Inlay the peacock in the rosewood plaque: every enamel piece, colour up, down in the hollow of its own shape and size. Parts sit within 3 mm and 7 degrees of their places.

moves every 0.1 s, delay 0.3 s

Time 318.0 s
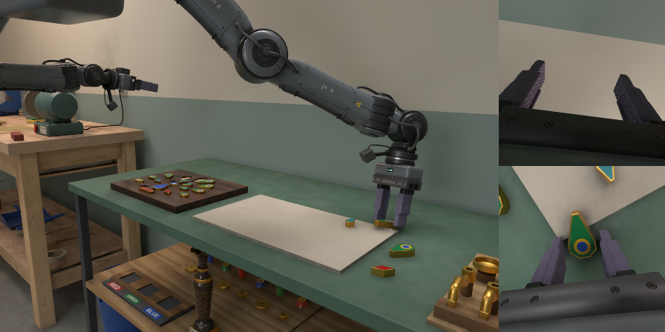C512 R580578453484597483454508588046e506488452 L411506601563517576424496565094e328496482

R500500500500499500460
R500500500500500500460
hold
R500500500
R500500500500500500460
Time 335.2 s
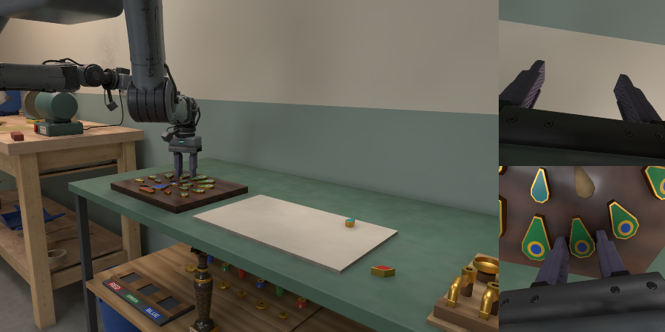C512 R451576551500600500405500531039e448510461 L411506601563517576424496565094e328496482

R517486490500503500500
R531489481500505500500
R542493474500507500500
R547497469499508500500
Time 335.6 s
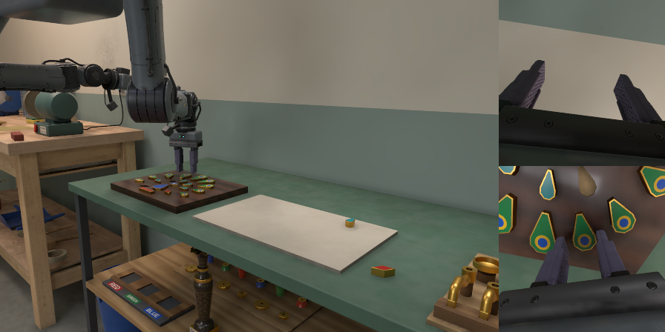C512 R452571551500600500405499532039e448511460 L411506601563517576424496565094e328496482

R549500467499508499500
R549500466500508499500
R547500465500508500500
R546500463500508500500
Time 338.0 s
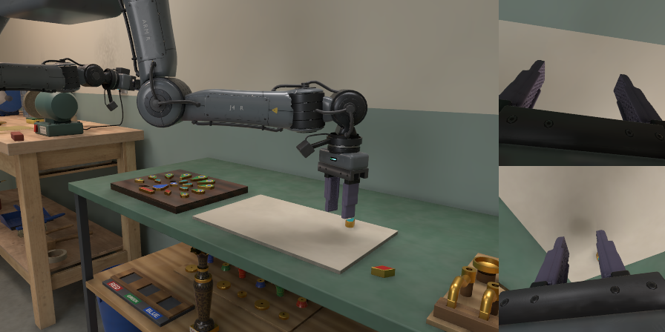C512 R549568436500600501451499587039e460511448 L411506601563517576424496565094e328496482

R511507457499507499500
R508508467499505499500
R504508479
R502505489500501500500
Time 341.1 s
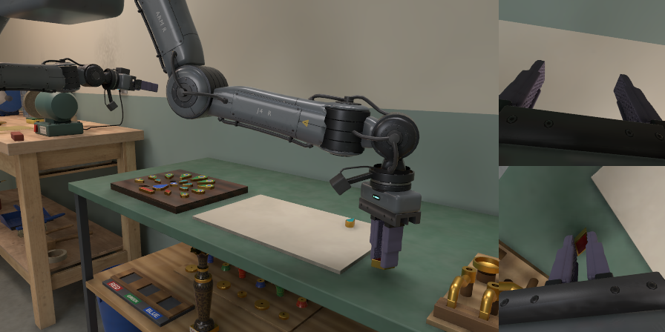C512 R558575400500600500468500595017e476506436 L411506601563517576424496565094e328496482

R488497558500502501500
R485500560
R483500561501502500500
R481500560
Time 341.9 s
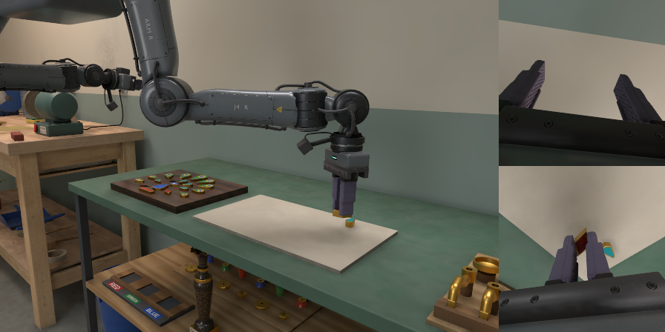C512 R549567443500600499472501596017e459511448 L411506601563517576424496564094e328496482

R466500552501502500500
R463500550
R459500548500501500500e491499489
R456500545500502500500e494499486
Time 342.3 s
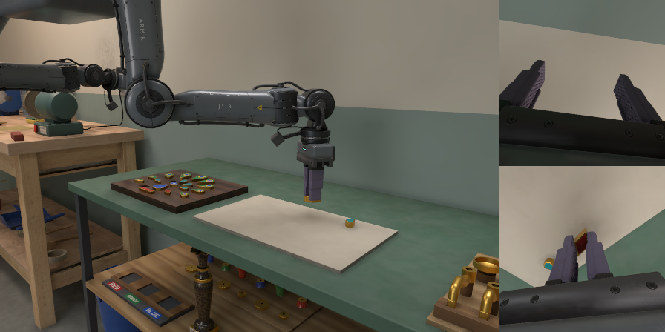C512 R535568472500600499474501597017e447511447 L411506601563517576424496564094e328496482

R454500542
R451501538501501501500
R448500536501501501500
R446500532500501500500
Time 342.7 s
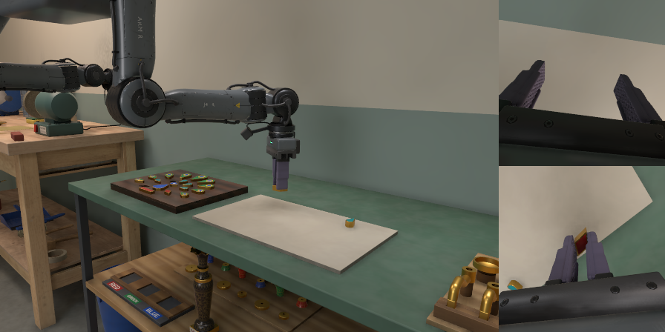C512 R519568491501600499477501597017e444511442 L411506601563517576424496564094e328496482

R444500529500502500500
R443500525
R441500522500501501500
R440500519500502501500
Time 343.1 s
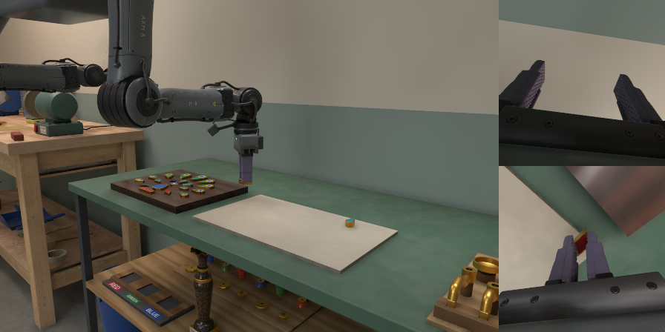C512 R496568508501600499479501598017e444510435 L411506601563517576424496564094e328496482

R440500516
R439500513501501500500
R438501510501501500500
R440502507500501501500
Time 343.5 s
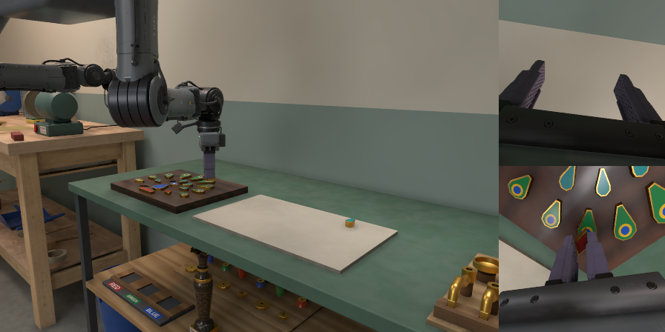C512 R469568518500600499482501598017e450510432 L411506601563517576424496564094e328496482

R444502506500502501500
R453503504
R464503502
R477502501
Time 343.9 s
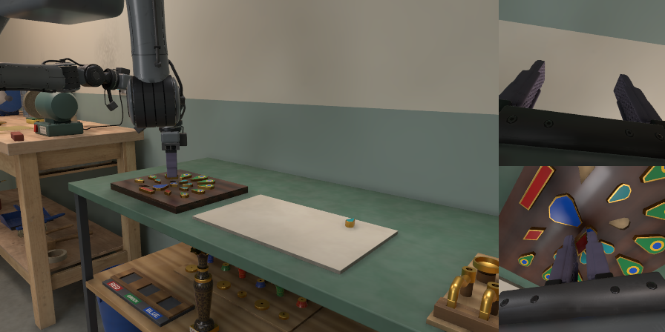C512 R442568523500600500484500599017e455510436 L411506601563517576424496564094e328496482

R488502501
R495502501
hold
hold
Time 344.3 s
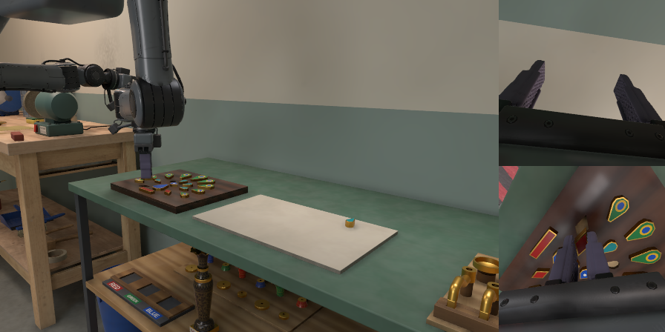C512 R425570524500600500485500599017e455511442 L411506601563517576424496564094e328496482

hold
R501502500500501500500
R501505499
R501508499499501499500
R500509500
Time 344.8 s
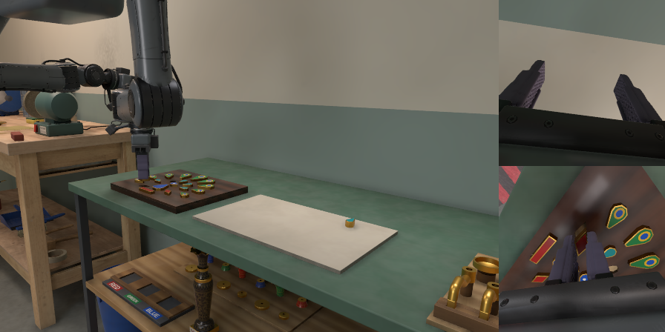C512 R424570524500600500485500599017e454511442 L411506601563517576424496565094e328496482

R500507501
R500506499
R500506499
R500505500
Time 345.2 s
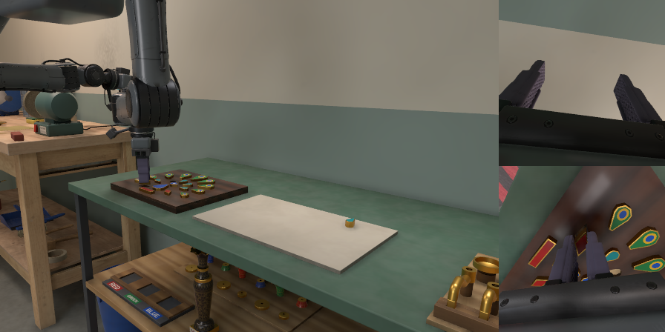C512 R424573524501600499486501599017e453511443 L411506601563517576424496565094e328496482

hold
hold
R500501500500500500511
hold
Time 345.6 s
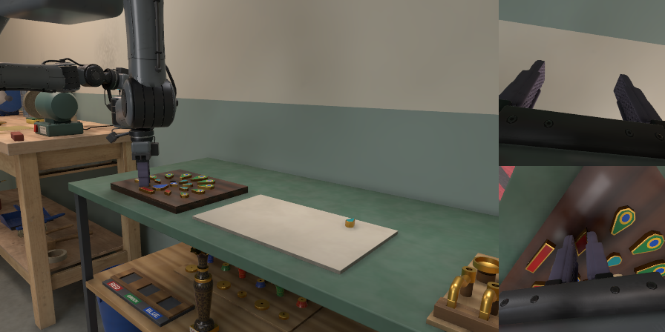C512 R424576524501600499486501599017e451511442 L411506601563517576424496565094e328496482

hold
hold
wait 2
R500498500
R500494501
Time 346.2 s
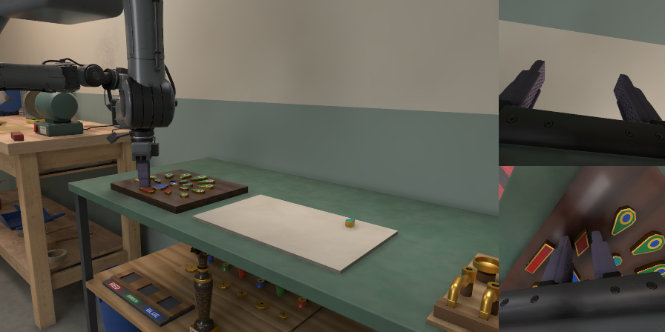C512 R424576524500600499486501599028e450511442 L411506601563517576424496565094e328496482

R501489501
R506486501500502500500
R514485500500506500500
R530487501500513500500
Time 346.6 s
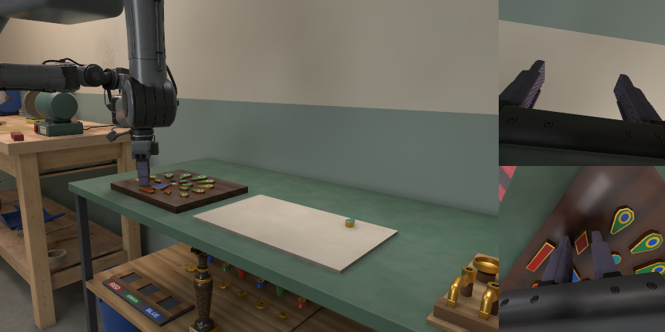C512 R424574524500600499486501599028e451511442 L411506601563517576424496565094e328496482

R546491502500520500500
R556495501500525500500
R561499499500527500500
R563500496500527500500
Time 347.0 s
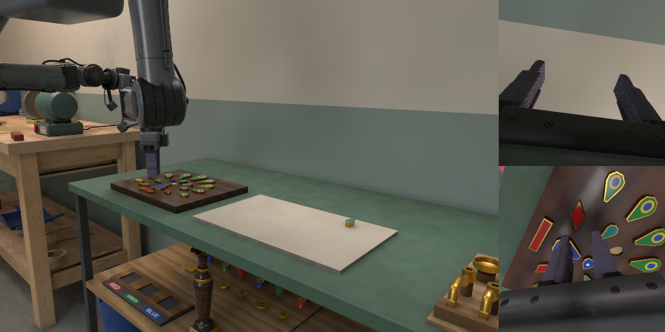C512 R434568524500600499501501600028e456511442 L411506601563517576424496565094e328496482

R563500493500528499500
R563500490500528499500
R562501487500528499500
R561501483500528499500
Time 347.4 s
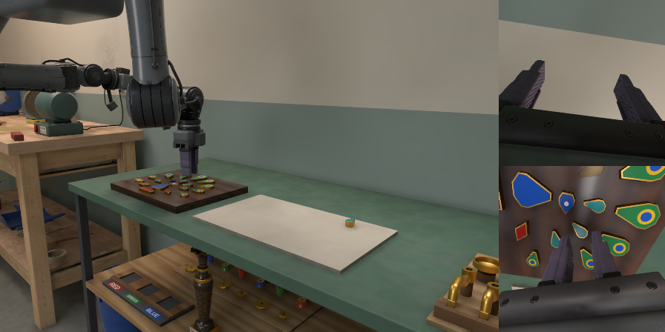C512 R461567523499600499541501591028e455510438 L411506601563517576424496565094e328496482

R560500480500527499500
R559500476500527499500
R558500473500528499500
R556500470500528500500
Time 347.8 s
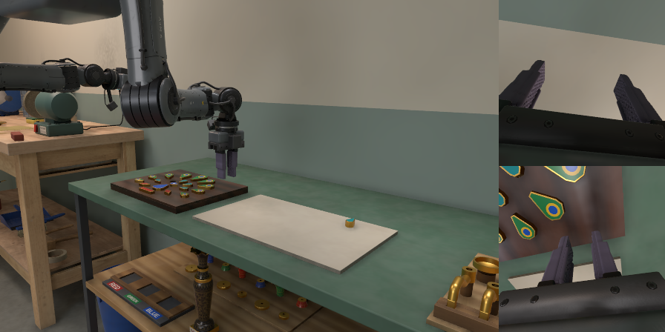C512 R489568516500600500576501565028e453511439 L411506601563517576424496565094e328496482

R553500467500527500500
R552500463499528499500
R549500460499528499500
R547500458500527499500
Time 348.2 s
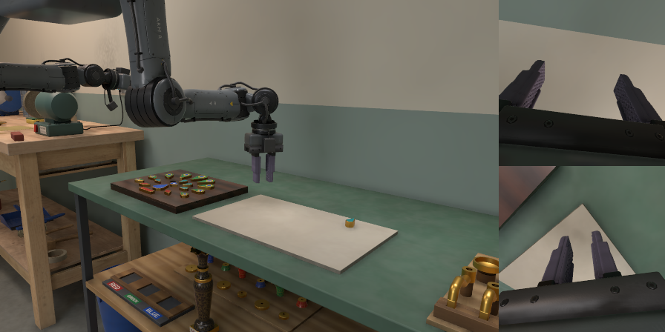C512 R514568502499600500596501527028e454511444 L411506601563517576424496565094e328496482

R545500456500527500500
R542501454499528500500
R540502452499528499500
R536503452499525499500
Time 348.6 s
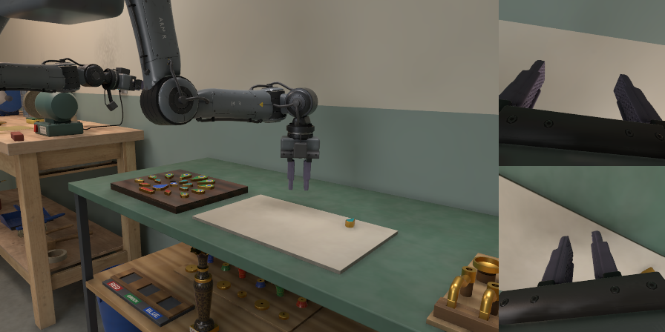C512 R535568484500600501599500485028e460510448 L411506601563517576424496565094e328496482

R530504456500523500500
R523505465500518500500
R517505475499513500500
R509504485499508499500
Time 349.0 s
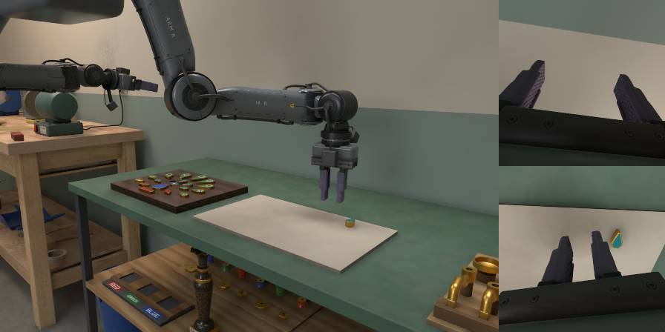C512 R552569462500600500584500446028e470508453 L411506601563517576424496565094e328496482

R504503493499503499500
R501502498499501500500
hold
hold
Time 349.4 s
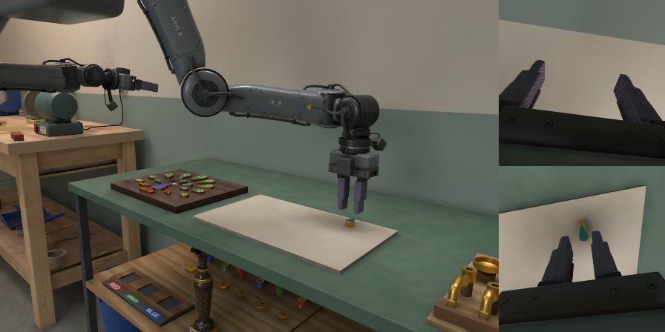C512 R558571452500600500573500432028e477506456 L411506601563517576424496565094e328496482

hold
R499504500
R499508500
R499512500501499500500
